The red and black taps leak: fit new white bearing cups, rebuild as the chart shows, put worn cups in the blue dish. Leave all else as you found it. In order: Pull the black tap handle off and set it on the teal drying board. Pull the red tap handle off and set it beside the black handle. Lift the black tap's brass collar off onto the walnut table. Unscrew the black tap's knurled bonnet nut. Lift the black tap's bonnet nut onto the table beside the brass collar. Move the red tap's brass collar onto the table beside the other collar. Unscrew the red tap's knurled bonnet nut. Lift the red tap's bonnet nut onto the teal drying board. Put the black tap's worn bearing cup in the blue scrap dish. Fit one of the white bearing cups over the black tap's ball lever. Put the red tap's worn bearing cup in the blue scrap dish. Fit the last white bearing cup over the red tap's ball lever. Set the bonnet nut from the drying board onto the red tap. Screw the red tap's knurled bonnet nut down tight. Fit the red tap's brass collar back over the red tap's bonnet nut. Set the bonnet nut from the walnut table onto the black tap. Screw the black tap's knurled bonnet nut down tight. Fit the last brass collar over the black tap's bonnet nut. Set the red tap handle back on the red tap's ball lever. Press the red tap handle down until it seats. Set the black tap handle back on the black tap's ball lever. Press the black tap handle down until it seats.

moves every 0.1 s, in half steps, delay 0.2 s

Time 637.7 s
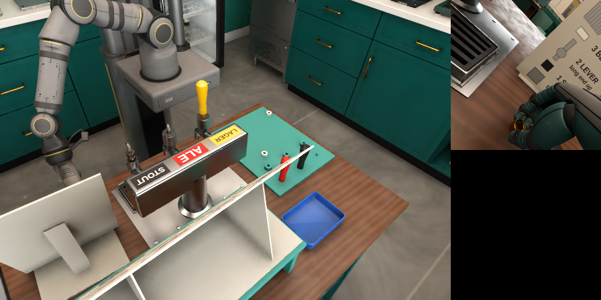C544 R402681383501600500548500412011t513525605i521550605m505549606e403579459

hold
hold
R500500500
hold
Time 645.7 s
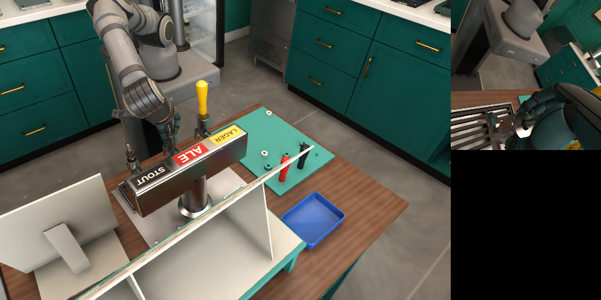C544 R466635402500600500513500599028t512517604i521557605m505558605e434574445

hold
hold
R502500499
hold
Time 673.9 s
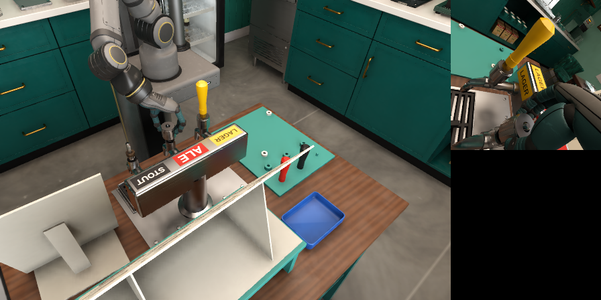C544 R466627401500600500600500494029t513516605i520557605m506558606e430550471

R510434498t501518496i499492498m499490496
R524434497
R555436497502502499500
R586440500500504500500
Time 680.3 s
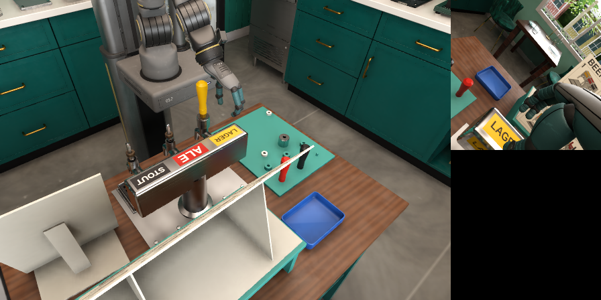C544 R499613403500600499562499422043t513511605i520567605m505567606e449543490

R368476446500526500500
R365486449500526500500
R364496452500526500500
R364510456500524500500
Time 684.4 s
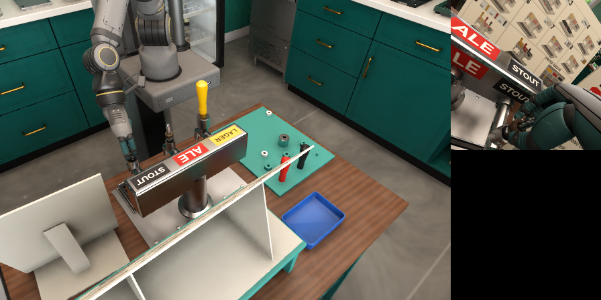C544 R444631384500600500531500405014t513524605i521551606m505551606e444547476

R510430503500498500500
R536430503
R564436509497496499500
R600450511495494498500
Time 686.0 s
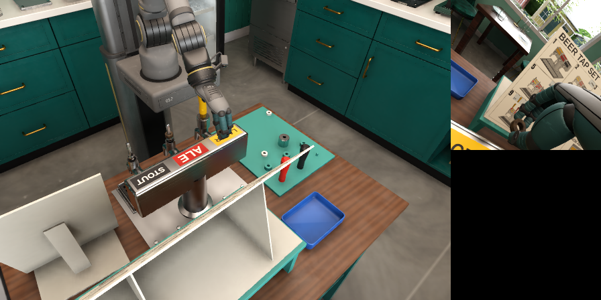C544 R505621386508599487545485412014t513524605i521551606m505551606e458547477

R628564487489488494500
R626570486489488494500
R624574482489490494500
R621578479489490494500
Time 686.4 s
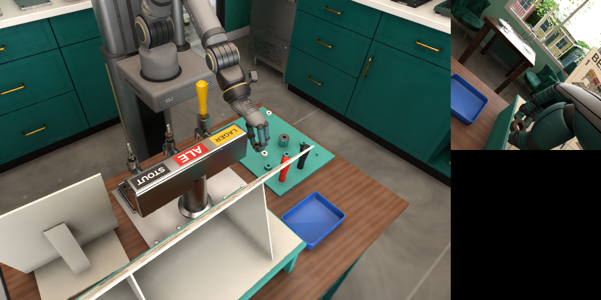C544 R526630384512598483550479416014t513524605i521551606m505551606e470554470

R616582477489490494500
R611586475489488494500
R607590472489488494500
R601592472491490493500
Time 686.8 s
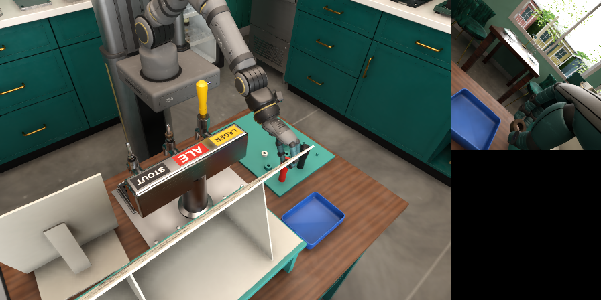C544 R547644380516596478555472421014t513524605i521551606m505551606e483567464

R590592472493492494500
R574586474493494494500
R556578477
R534562484t502510498
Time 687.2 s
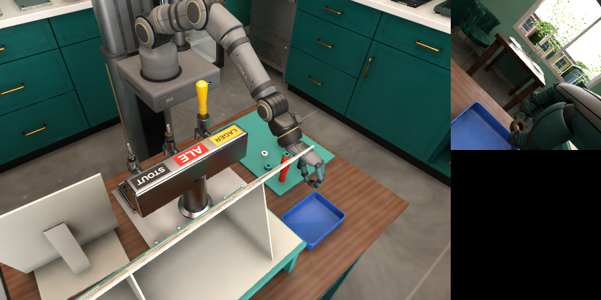C544 R563658376520595475558468425014t513524605i521551606m505551606e492586459

R518546491
R504528494
hold
hold
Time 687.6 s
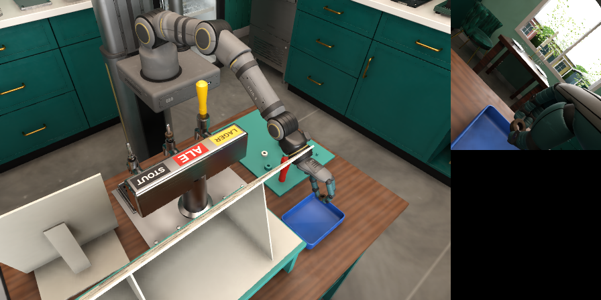C544 R567666374521594474558466426014t514524605i521551606m505551606e494597457

hold
hold
hold
Rt500510497
hold
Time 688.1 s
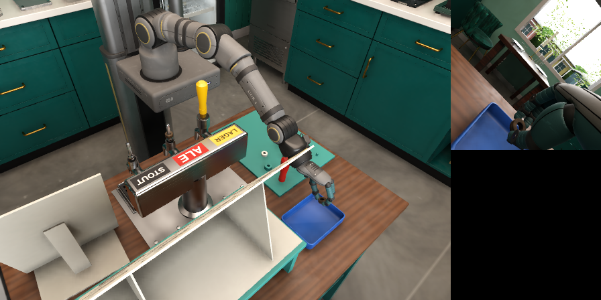C544 R567668373521594473558466426014t514524605i521551606m505550606e494598457

hold
R497510497500498500500
R496524495
R496538495
R497544497
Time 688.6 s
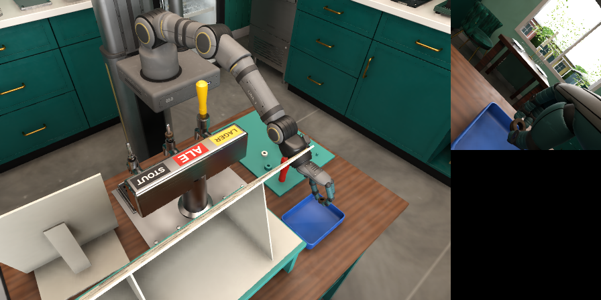C544 R567668373521594473559466426014t514524605i521551606m505550606e494599456

R497540499
R497534499
R497522499
Rt499509498
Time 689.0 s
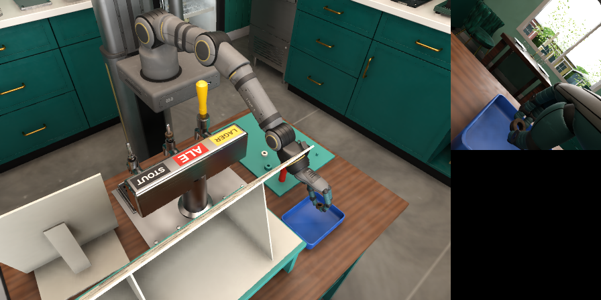C544 R567676373521594473559466427014t514524605i521551606m505550606e494604455

hold
hold
hold
R500500500500498500500t500505499i499498499m500498499
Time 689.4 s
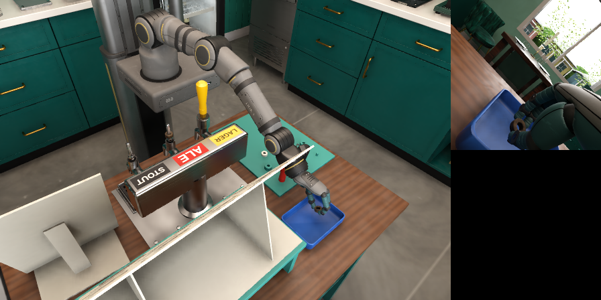C544 R567677373521594473559466427014t513524605i521551606m505550606e494606455

Rt501500500i500501500m500499500
Rt500499500m500501500
R497498499t500498500i500502500m500502500
Rt500498500i500502500m500503500
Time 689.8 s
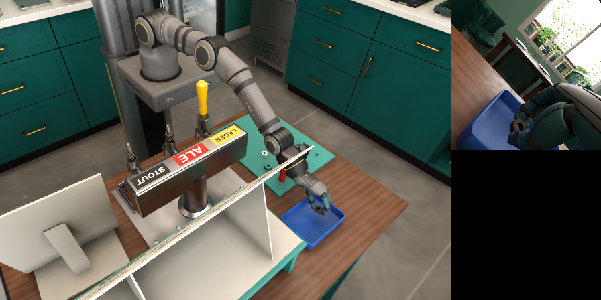C544 R567677373521594474559466427016t513523605i520552606m505551606e493606455

R499494498t500497500i500503500m500503500
R500482500t500493500i500509500m500509500
R500464500t500494500i500509500m500509500
R498442501500502500500t500497499m500507499
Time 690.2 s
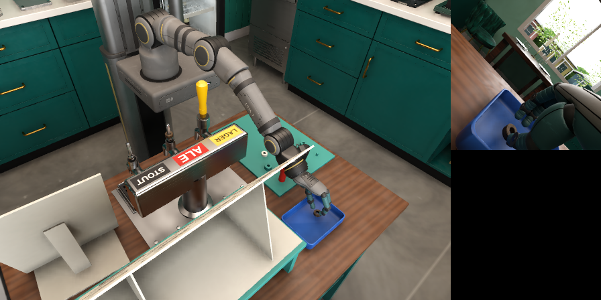C544 R567676373521594474559466427023t513520605i521555606m505555606e493605455

R495424504
R487410522504502505500
R475404545509500507500
R459412575516500513500
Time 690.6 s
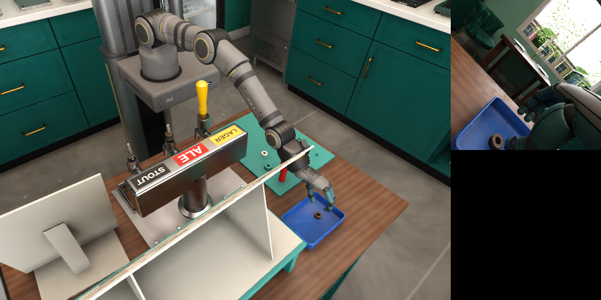C544 R567668373521594473559466427033t513517604i520562606m505562605e493596456

R445428600519500516500
R435450617523500519500
R431466627523498519500
R428484631525498520500
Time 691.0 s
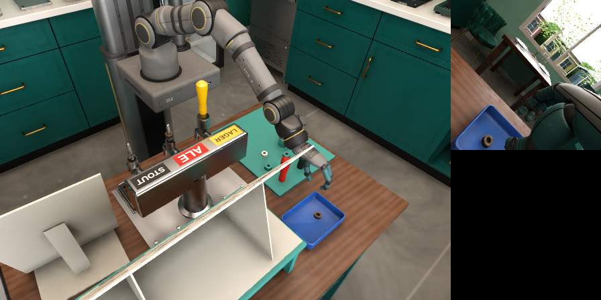C544 R561655385515597480561475425033t513517604i520563606m505562605e490575465

R426496631523496521500
R426512631523490519500
R427526629517484515500
R433546622513480510500
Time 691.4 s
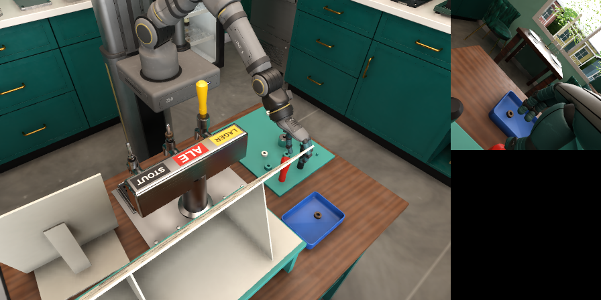C544 R550652406506600492564490424033t513517604i520563606m505562605e484561475

R440562608507478508500
R456576583504480505500
R470580553503484503500
R483570528
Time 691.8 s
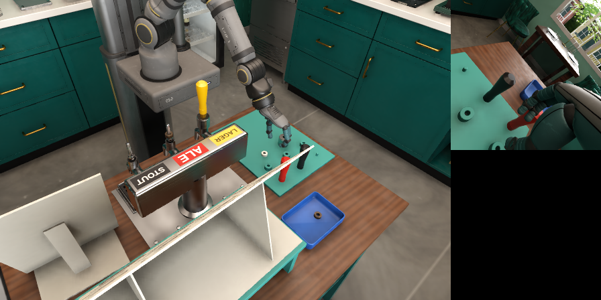C544 R539660424501600499571498430033t513517604i520563606m505562605e479556477

R492554512
R496532506
R498516501
hold
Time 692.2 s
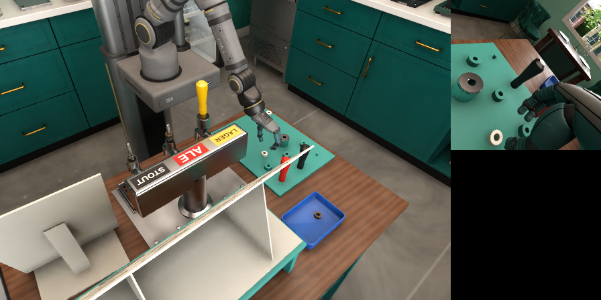C544 R536670430500600500575500434033t513517604i520563606m505562605e481559473

hold
hold
R498510501
R499524503
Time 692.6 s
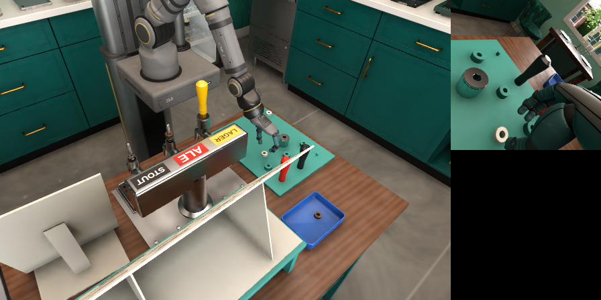C544 R536672430500600500575500434033t513517604i520563606m505562605e481560472

R499538503
R501546502
R500544500
R499536498
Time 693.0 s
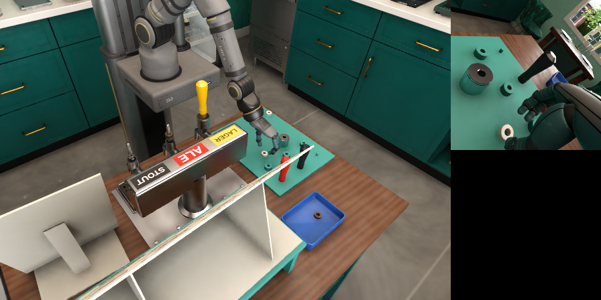C544 R536677430500600500575500434033t513517604i520563606m505562605e483562471

R497522499
hold
hold
hold
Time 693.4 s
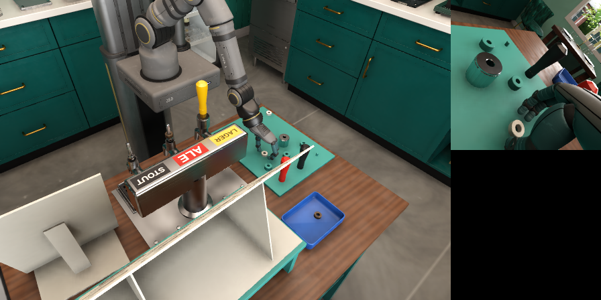C544 R536681430500600500575500434033t513517604i520562606m505562605e485565469

hold
Ri499499499
Rt500505500i499493499m500495500
R499502498i500494500
hold
Rt500504500i500496500m500495500
Rt500504500i500495500m500495500
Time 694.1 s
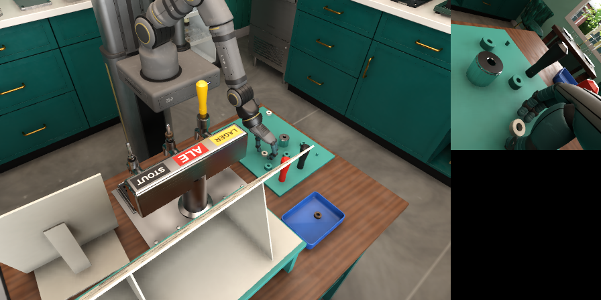C544 R536681430500600500575500434026t513518604i520557605m505558605e485565469

Rt500504500i500494500
Rt500505500i500495500m500495500
Rt500506500i500495500m500495500
Rt500507500i500494500
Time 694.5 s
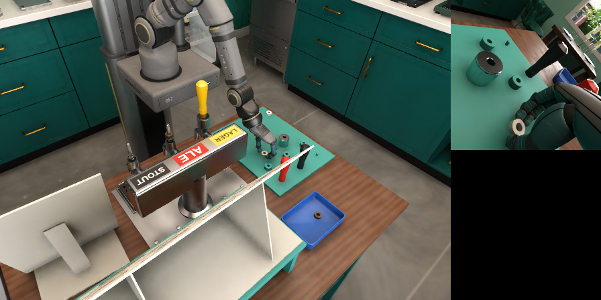C544 R536681430500600500575500434020t513520605i520552606m505553605e485565469

Rt500507499i500494500m500495500
Rt500505499i500498500m500499500
Rt500509498i499498499m500498499
Rt500513497i499497498m500497498
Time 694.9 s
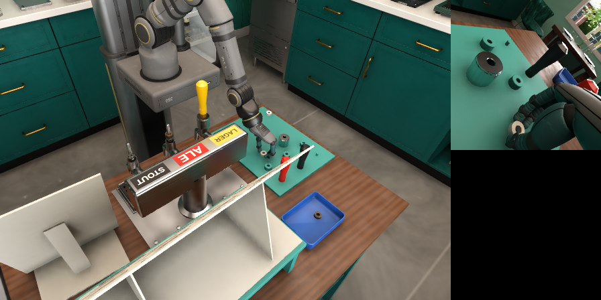C544 R536681430500600500575500434016t513520605i521548606m505549606e485565469

hold
R499494498i499496498m500496498
R501478497t501513497i499496499
R499450492500502500500t501510498
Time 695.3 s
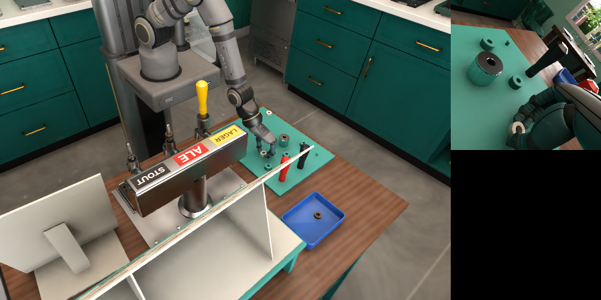C544 R536681430500600500575500434015t513521605i520548605m505549605e485565469

R494418485500504500500t501509498i499497499
R487392473500508500500i499496499
R481376463500510500500
R471368456500512500500
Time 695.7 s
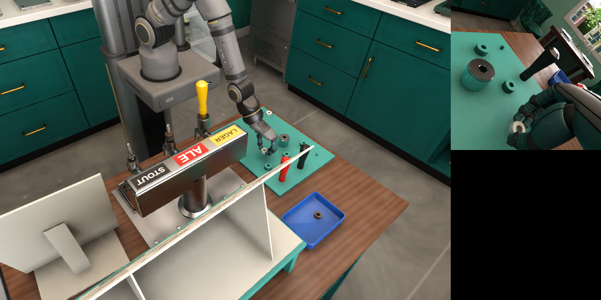C544 R536673429500600500574500433014t513522605i520548606m506550605e480559473

R463368450500514500500t500510498i499495498
R452370446500516500500m499494498
R444374443500518500500t501511497
R435380440500518500500
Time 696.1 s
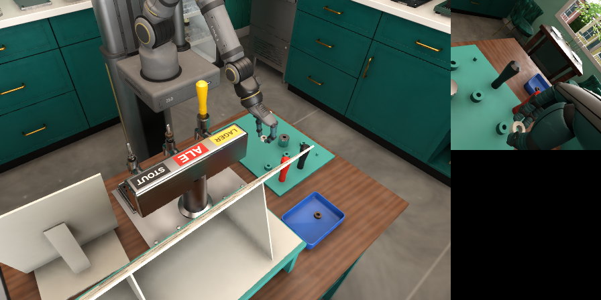C544 R530650421500600500569500428014t513522605i520548605m506550605e470550480

R428384439500518500500
R419392438501516502500
R411398439501516502500
R402406440501516502500
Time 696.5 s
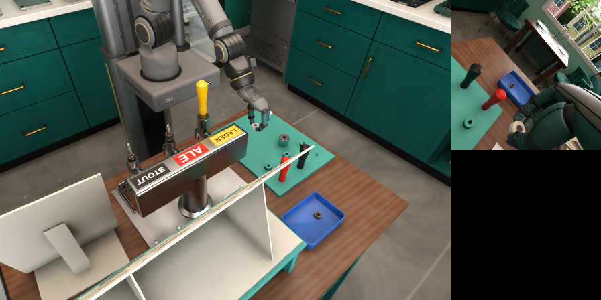C544 R520631412501600500562499421014t513523605i520548605m505550606e460545485

R396412441500518500500t500508498i499496499m500495498
R388422442500518500500
R382432442500518500500
R376442444500518500500
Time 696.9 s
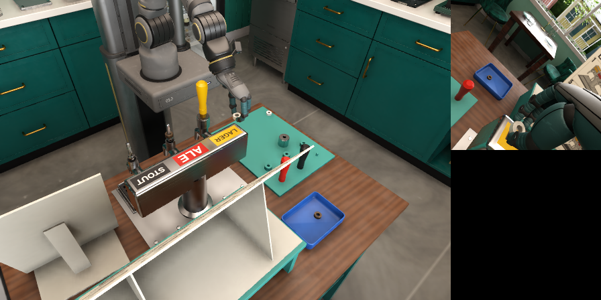C544 R504617403500600500554500416014t513522605i520548606m505550606e453543488

R370452445500516500500
R367464448500516500500t500509498
R364474452501516502500
R361488455501518502500
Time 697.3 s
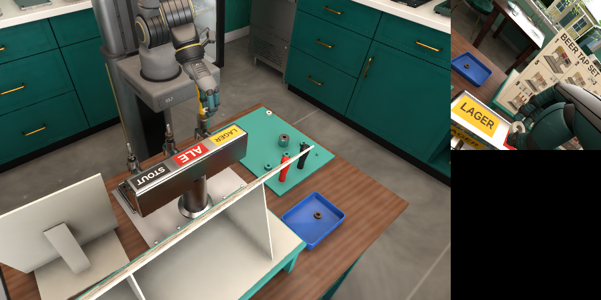C544 R484609394501600500546499411014t513522605i520548606m505550606e449543489

R359500456501518502500t500510498
R361516461500516500500i499495498m500494497
R369532465500514500500
R387546472500510500500t500511497
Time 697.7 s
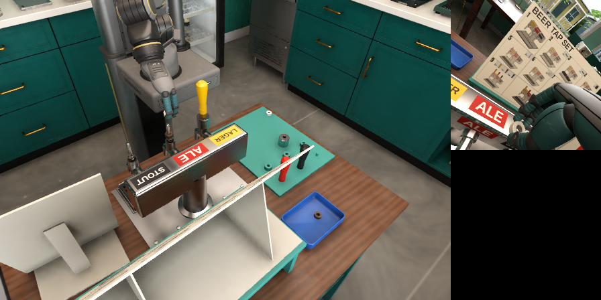C544 R464608388500600500539500408014t513522605i520548606m505550606e448543487

R412558480500508500500
R441558487498506501500
R465552495
R484538498t500508498i499497499m500496498
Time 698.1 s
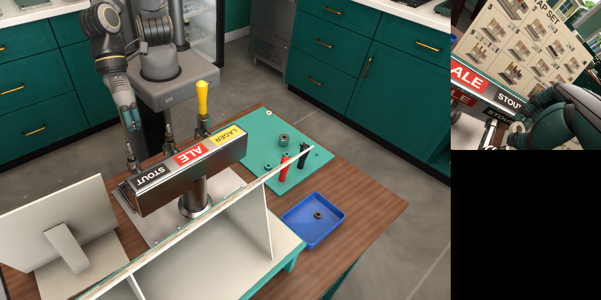C544 R447615384501600500533500406014t513522605i520548605m505549605e447545481

hold
hold
hold
hold
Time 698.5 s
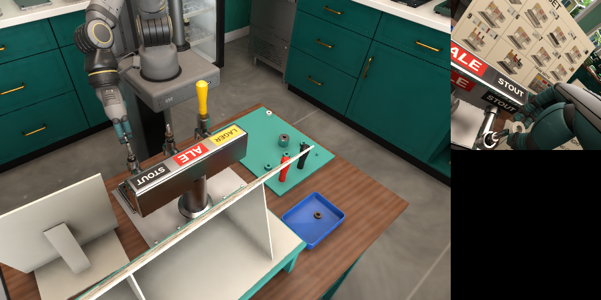C544 R444621384500600499532499405014t513522605i520548605m505549605e447545479

hold
hold
hold
R502500499
R504500498
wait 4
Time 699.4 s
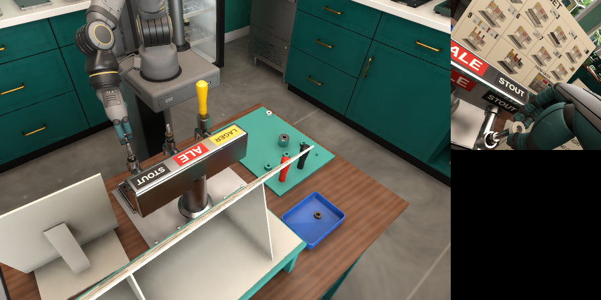C544 R444621384500600499532499405014t513522605i520548605m505549605e448545479

R499502498
R501506497
R500508496503500501500
R502510495
R502510495
R501510497
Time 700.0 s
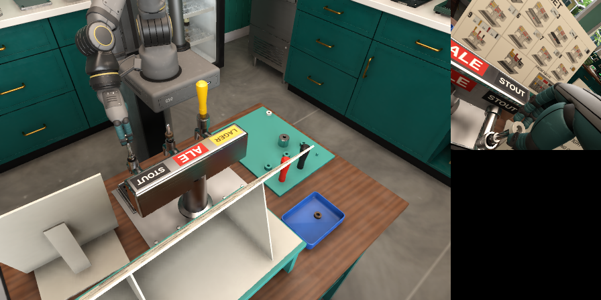C544 R444622383500600500532500405014t513522605i520548605m505549605e448546478

R499510498
R499510498
R499512498
R502512499
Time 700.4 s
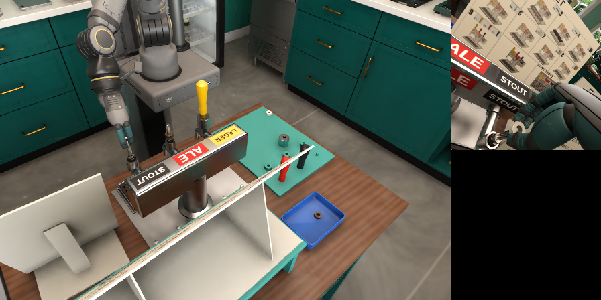C544 R445623383500600500532500405014t513522605i520548605m505549605e448546477

R500514500
R500514500
R500516500
R502516499
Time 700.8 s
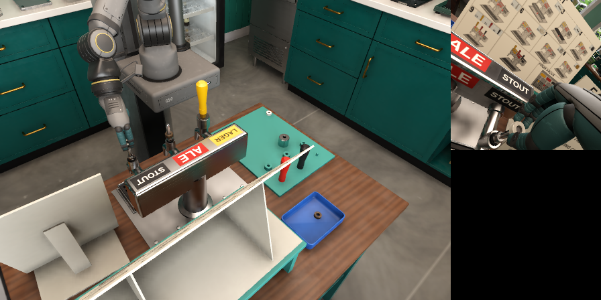C544 R444626383500600500532500405014t513522605i520548605m505549605e448546476

R502516499
R500514500
R500514500
R500514500
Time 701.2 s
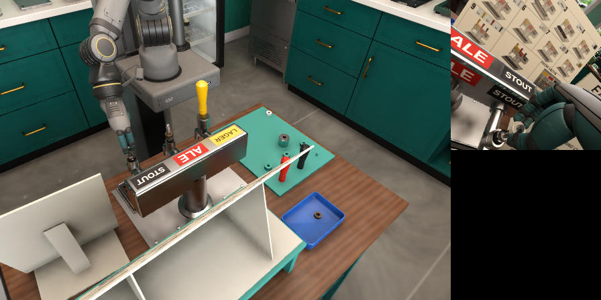C544 R445628383500600500532500405014t513522605i520548605m505549605e448547475

R500516500
R500516500
R500516500
R501514497
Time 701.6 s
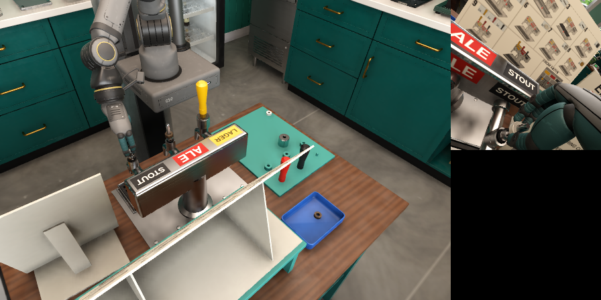C544 R445630383500600500532501405014t513522605i520548605m505549605e448547474

R501514497
R502514499
R500514500
hold
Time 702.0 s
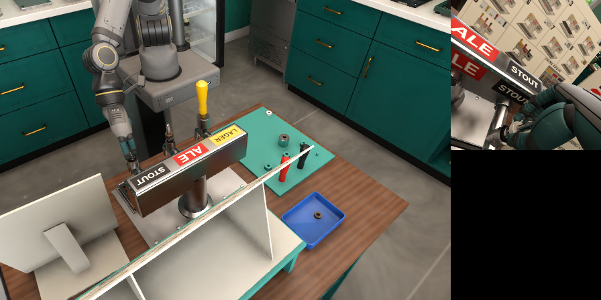C544 R445633383500600500532500405014t513522605i520548605m505549605e448548473

hold
R500500500t500510498m500495498
hold
hold
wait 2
